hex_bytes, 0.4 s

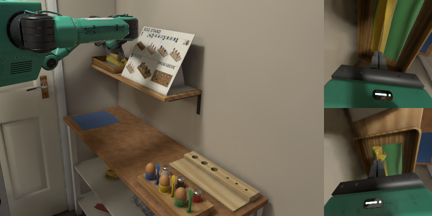R -227 319 1693, 32 91 26, -74 41 -53, 2. L -336 322 1838, 32 91 25, -73 41 -55, 2. Base. Camera 741, 1 35 93, 100 -3 0

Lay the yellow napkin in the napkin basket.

80890F8577C27FB804FD980190F8567DA7FC802FBE800800800
